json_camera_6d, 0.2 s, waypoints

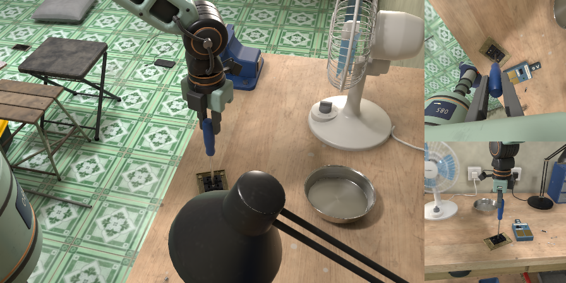R -4 -18 877, 5 72 69, 85 33 -41, 19. Camera 775, -5 -72 -69
{"arm": {"position": [-0.004, -0.018, 0.877], "rotation": [0.524, -0.608, 0.596, 0.850, 0.330, -0.411], "gripper": 0.019}}

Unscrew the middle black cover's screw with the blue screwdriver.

{"arm": {"position": [-0.003, -0.014, 0.881], "rotation": [0.521, -0.613, 0.594, 0.852, 0.327, -0.410], "gripper": 0.000}}
